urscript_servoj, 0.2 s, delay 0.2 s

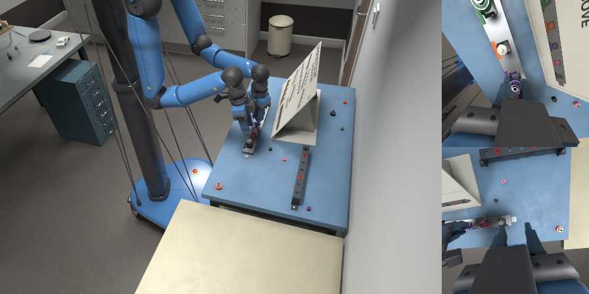R joints 11 -10 129 0 -105 0, 399 -280 228, 24 -5 -97, -20 -98 0, 40. L joints -39 20 73 0 -93 83, 450 -82 113, 0 0 -100, 70 -71 -1, 24. Torso joints 823. Base. Camera 370 -1219 1067, -6 70 -71, 100 4 -4
servoj([0.1979, -0.1730, 2.2503, -0.0023, -1.8279, 0.0032]) # right
rq_move(146) # right
servoj([-0.6775, 0.3409, 1.2822, -0.0005, -1.6280, 1.4533]) # left
rq_move(191) # left
set_torso([0.823])
set_base([0.000, 0.000, 0.0000])

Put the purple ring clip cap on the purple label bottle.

servoj([-0.6793, 0.3399, 1.2692, -0.0047, -1.6117, 1.3500]) # left
rq_move(255) # left
set_base([0.000, 0.000, 0.0004])
